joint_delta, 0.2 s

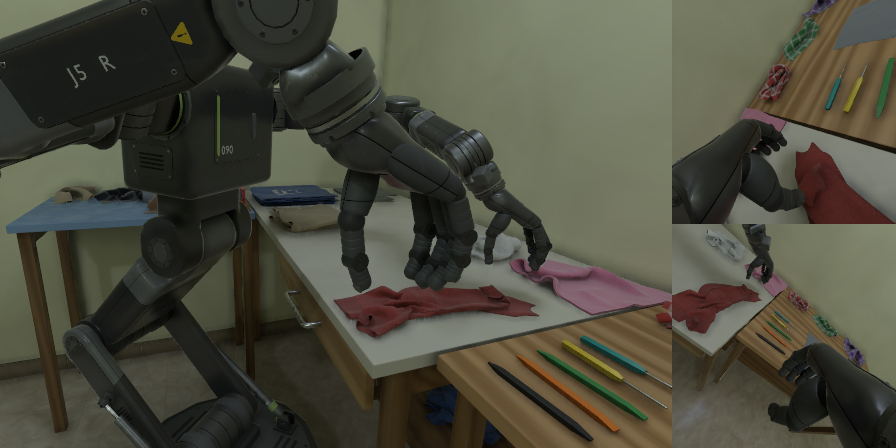R joints 65 68 -45 95 96 -76 -24, 488 -357 1013, 0 0 -100, 70 71 0, 40, tips 15 20 124, 21 74 125, 4 74 126, -13 75 122, -28 77 109. L joints 93 22 -103 78 56 -63 75, 626 97 892, 0 1 -100, -99 -13 0, 66, tips 15 -7 125, 21 -88 126, 4 -88 126, -13 -88 122, -27 -89 109. Torso joints 281. Base. Camera 553 -667 1139, -34 90 -26, 93 36 4

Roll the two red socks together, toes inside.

R500500500501500500500501t500500501i500501500m501501500r500500500l500500500 L478481497483475497539503t500501500i500499500m500499500r500499500l500500500 B500500500
